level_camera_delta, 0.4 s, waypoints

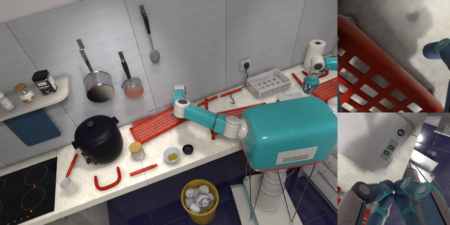R 712 1087 1134, -1 100 0, -18 0 -98, 4, tips 0 -9 124, 9 0 123, 0 9 124, -9 0 124. L -102 1256 1268, -1 100 0, 88 1 47, 126, tips 0 49 121, 78 0 121, 0 -97 107, -79 0 121. Base. Camera 1297, -12 70 71, 99 17 0

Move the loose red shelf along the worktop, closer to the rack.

R500500500500500500498m500499500 L500502500500500500499t500499500i500500499m500498498r499500498 B500500500
